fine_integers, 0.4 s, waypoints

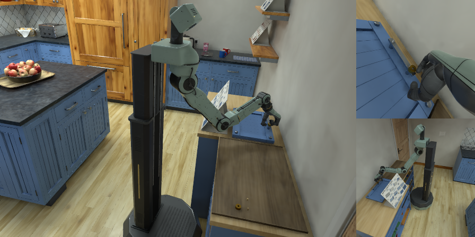R 583 507 71, -4 -3 -100, 83 56 -5, 19, tips 22 30 129, 23 84 131, 8 53 90, -13 48 79. Base. Camera 421 -1133 912, -26 84 -48, 94 33 6
58287,50706,7092,-14690,-27523,635,1890,2247,3019,12882,2268,8362,13051,805,5276,8981,-1337,4812,7935,0,0,0

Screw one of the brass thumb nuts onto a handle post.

55246,51476,6829,-14679,-27536,683,1773,2244,2983,12874,2309,8136,13042,804,5276,8991,-1340,4813,7887,-14,0,7
